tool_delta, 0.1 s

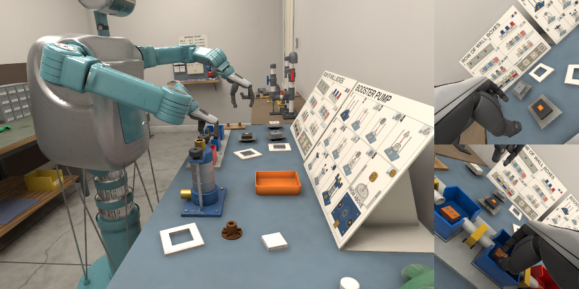R -51 339 1074, 0 100 -1, 99 0 -14, 6, tips 15 32 124, 16 61 126, 6 44 69. L 97 229 1216, 0 100 0, -99 0 12, 32, tips 15 -14 124, 15 -79 125, 6 -43 74. Base. Camera 382, -2 31 95, 100 7 0

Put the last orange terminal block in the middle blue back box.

R500500502500500500494t500504499i500496499m500500500 L500500500500500500501t500501500i500501500m500500500 B500500500
